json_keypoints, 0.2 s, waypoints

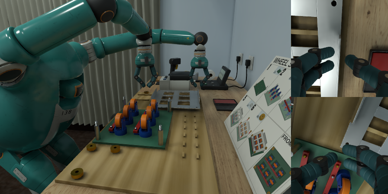R 421 182 882, 1 -1 -100, 92 40 1, 7, tips 0 -11 142, 12 12 144, -12 13 144. L 671 372 844, 0 0 -100, 100 0 0, 15, tips 0 17 145, 12 -15 146, -12 -15 147. Base. Camera 614 -671 1083, -22 93 -29, 98 22 -4
{"right": {"points": [419.5, 182.8, 1001.5, 408.4, 176.3, 881.4, 433.2, 187.0, 881.6], "thumb": [0.0, -11.5, 142.1], "index": [11.5, 12.2, 144.5], "middle": [-11.5, 13.1, 144.1]}, "left": {"points": [670.5, 372.1, 963.7, 688.2, 371.8, 843.7, 653.0, 371.9, 843.7], "thumb": [0.0, 16.9, 145.1], "index": [11.5, -15.4, 146.2], "middle": [-11.5, -15.4, 146.7]}, "base": [0.0, 0.0, 0.000]}

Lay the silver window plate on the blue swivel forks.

{"right": {"points": [431.6, 232.6, 990.5, 415.1, 230.4, 870.4, 449.3, 233.8, 870.6], "thumb": [0.0, -17.4, 144.2], "index": [11.5, 16.5, 145.7], "middle": [-11.5, 18.1, 146.1]}, "left": {"points": [670.5, 372.2, 964.2, 688.7, 371.7, 844.3, 653.3, 372.2, 844.1], "thumb": [0.0, 17.3, 145.2], "index": [11.5, -15.8, 146.3], "middle": [-11.5, -15.2, 146.7]}, "base": [0.1, -0.4, 0.000]}
